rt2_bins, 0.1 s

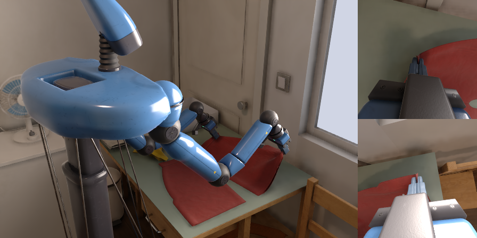R 686 -360 159, 53 -13 -84, -24 -97 0, 4. L 691 50 89, 53 -15 -84, -25 -97 2, 4. Base. Camera -635 -1017 949, 64 65 -41, 71 -71 -2

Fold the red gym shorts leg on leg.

0 120 130 136 126 124 128 248 126 129 131 127 124 130 249 128 128 128
